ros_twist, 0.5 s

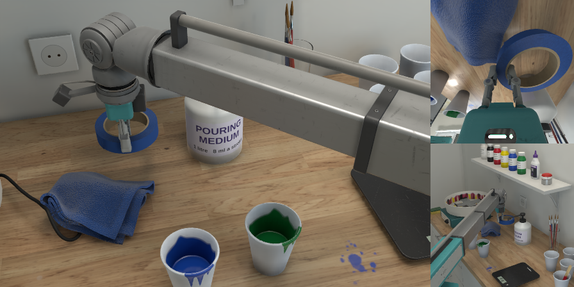R 60 1041 1022, 0 0 -100, 80 61 0, 15. Camera -428 548 1584, 64 41 -65, 53 -85 -1

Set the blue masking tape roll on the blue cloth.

twist: {linear: {x: -0.188, y: -0.050, z: 0.000}, angular: {x: 0.00, y: -0.01, z: 0.70}}
gripper: {position: 0.000}
